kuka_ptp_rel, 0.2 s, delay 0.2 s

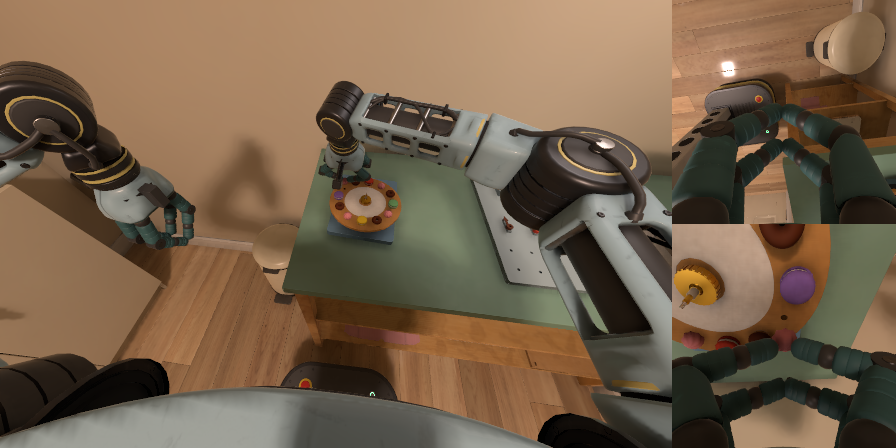R joints 97 4 -95 71 76 -81 -16, 580 29 69, 38 -4 -92, 10 99 0, 8, tips 19 -12 109, 19 13 110, -19 6 107, -19 -5 107. L joints 112 90 -91 134 -75 104 36, 323 317 126, 0 -1 -100, 98 -17 1, 0, tips 18 5 130, 19 -8 130, -19 -8 130, -19 5 130. Torso joints 563. Base. Camera 127 10 455, 60 6 -80, 11 -99 0

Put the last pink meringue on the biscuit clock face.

R: PTP_REL {A1 -0.78, A2 -0.01, A3 -0.45, A4 0.07, A5 -0.62, A6 0.67, A7 0.34}
R: GRIP(0.0)
